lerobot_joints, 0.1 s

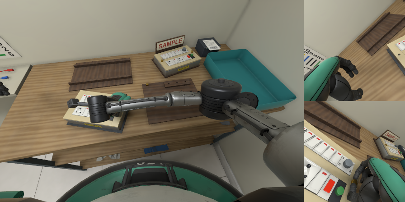R joints 63 0 -93 97 24 -101 104, 378 132 53, 0 0 -100, 98 -19 0, 4, tips 18 32 106, 19 58 108, 6 44 68, -10 41 61, -22 41 55. L joints 77 119 -84 116 97 -42 -5, 357 520 193, 1 -1 -100, -100 1 -1, 36, tips 15 -21 125, 24 -73 125, 7 -72 125, -10 -41 66, -22 -39 60. Torso joints 334. Base. Head -2 53. Camera 109 -2 529, 55 -2 -84, -3 -100 0
{"right_j1.pos": 62.9, "right_j2.pos": 0.3, "right_j3.pos": -93.0, "right_j4.pos": 97.1, "right_j5.pos": 23.7, "right_j6.pos": -101.2, "right_j7.pos": 104.3, "right_grip.pos": 4, "right_thumb_x.pos": 18.3, "right_thumb_y.pos": 32.2, "right_thumb_z.pos": 106.4, "right_index_x.pos": 18.6, "right_index_y.pos": 58.2, "right_index_z.pos": 108.0, "right_middle_x.pos": 6.5, "right_middle_y.pos": 44.3, "right_middle_z.pos": 67.8, "right_ring_x.pos": -10.4, "right_ring_y.pos": 41.1, "right_ring_z.pos": 60.6, "right_little_x.pos": -21.5, "right_little_y.pos": 40.7, "right_little_z.pos": 54.9, "left_j1.pos": 77.4, "left_j2.pos": 118.8, "left_j3.pos": -83.6, "left_j4.pos": 115.7, "left_j5.pos": 97.2, "left_j6.pos": -42.5, "left_j7.pos": -5.0, "left_grip.pos": 38, "left_thumb_x.pos": 15.1, "left_thumb_y.pos": -21.3, "left_thumb_z.pos": 124.6, "left_index_x.pos": 24.0, "left_index_y.pos": -72.5, "left_index_z.pos": 125.3, "left_middle_x.pos": 6.6, "left_middle_y.pos": -72.3, "left_middle_z.pos": 125.1, "left_ring_x.pos": -9.9, "left_ring_y.pos": -40.7, "left_ring_z.pos": 66.4, "left_little_x.pos": -21.5, "left_little_y.pos": -38.9, "left_little_z.pos": 59.5, "t1.pos": 333.9, "forward.pos": 0.0, "left.pos": 0.0, "turn_left.pos": 0.0, "pan.pos": -1.9, "tilt.pos": 53.5}

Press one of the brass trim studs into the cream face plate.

{"right_j1.pos": 62.8, "right_j2.pos": 0.3, "right_j3.pos": -93.1, "right_j4.pos": 97.0, "right_j5.pos": 23.7, "right_j6.pos": -101.1, "right_j7.pos": 104.3, "right_grip.pos": 5, "right_thumb_x.pos": 18.3, "right_thumb_y.pos": 31.2, "right_thumb_z.pos": 106.4, "right_index_x.pos": 18.6, "right_index_y.pos": 59.2, "right_index_z.pos": 108.0, "right_middle_x.pos": 6.5, "right_middle_y.pos": 44.3, "right_middle_z.pos": 68.0, "right_ring_x.pos": -10.5, "right_ring_y.pos": 41.0, "right_ring_z.pos": 60.6, "right_little_x.pos": -21.1, "right_little_y.pos": 40.7, "right_little_z.pos": 55.0, "left_j1.pos": 77.4, "left_j2.pos": 118.7, "left_j3.pos": -83.5, "left_j4.pos": 115.7, "left_j5.pos": 97.2, "left_j6.pos": -42.5, "left_j7.pos": -4.9, "left_grip.pos": 38, "left_thumb_x.pos": 15.2, "left_thumb_y.pos": -20.6, "left_thumb_z.pos": 124.6, "left_index_x.pos": 24.1, "left_index_y.pos": -73.3, "left_index_z.pos": 126.1, "left_middle_x.pos": 5.8, "left_middle_y.pos": -72.8, "left_middle_z.pos": 125.7, "left_ring_x.pos": -9.9, "left_ring_y.pos": -40.7, "left_ring_z.pos": 66.5, "left_little_x.pos": -21.3, "left_little_y.pos": -38.8, "left_little_z.pos": 59.5, "t1.pos": 333.9, "forward.pos": 0.0, "left.pos": 0.0, "turn_left.pos": 0.0, "pan.pos": -1.9, "tilt.pos": 53.5}
